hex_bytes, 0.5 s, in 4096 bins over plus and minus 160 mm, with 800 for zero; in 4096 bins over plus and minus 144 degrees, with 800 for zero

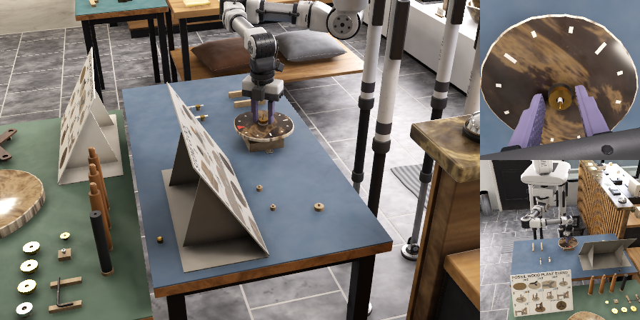R 46 754 1436, 0 100 1, 92 0 -39, 37. Base. Camera 834, -2 53 85, 100 3 0

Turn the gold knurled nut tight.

8008008008017FF6E7E26800800800
